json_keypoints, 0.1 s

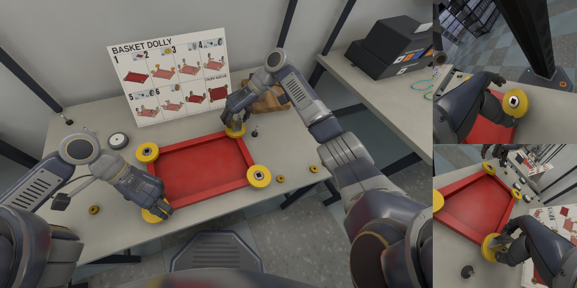R 533 -73 82, 3 2 -100, -32 95 0, 45, tips 15 17 125, 24 76 126, 6 77 126, -10 40 69, -21 40 59. L 231 182 80, -1 0 -100, 44 90 0, 89, tips 15 5 124, 24 -99 126, 7 -99 126, -10 -40 66, -21 -39 59. Base. Head 0 57. Camera 103 1 599, 54 0 -84, 0 -100 0
{"right": {"points": [529.6, -74.8, 202.4, 543.8, -103.5, 82.3, 522.8, -42.4, 82.6], "thumb": [15.1, 16.7, 124.8], "index": [24.1, 76.0, 125.8], "middle": [6.5, 76.6, 125.9], "ring": [-9.8, 40.4, 69.2], "little": [-21.0, 39.6, 59.1]}, "left": {"points": [233.0, 182.2, 200.3, 255.6, 231.3, 80.1, 207.2, 133.7, 80.5], "thumb": [14.6, 5.1, 124.3], "index": [23.5, -98.9, 125.5], "middle": [6.5, -98.8, 125.6], "ring": [-10.1, -40.4, 65.8], "little": [-21.4, -38.8, 59.4]}, "base": [0.0, 0.0, 0.000], "head": [0.002, 0.998]}

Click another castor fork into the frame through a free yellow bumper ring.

{"right": {"points": [533.9, -77.6, 226.9, 546.6, -107.1, 106.8, 528.4, -45.0, 107.1], "thumb": [15.2, 16.8, 124.8], "index": [24.1, 75.9, 125.8], "middle": [6.4, 77.2, 125.8], "ring": [-9.8, 40.3, 67.6], "little": [-21.1, 39.6, 58.7]}, "left": {"points": [232.7, 182.2, 200.4, 255.4, 231.4, 80.2, 207.0, 133.8, 80.5], "thumb": [14.7, 5.0, 124.3], "index": [23.5, -98.4, 125.5], "middle": [6.5, -99.0, 125.6], "ring": [-10.3, -40.1, 65.3], "little": [-21.0, -38.8, 59.4]}, "base": [0.0, -0.1, 0.000]}
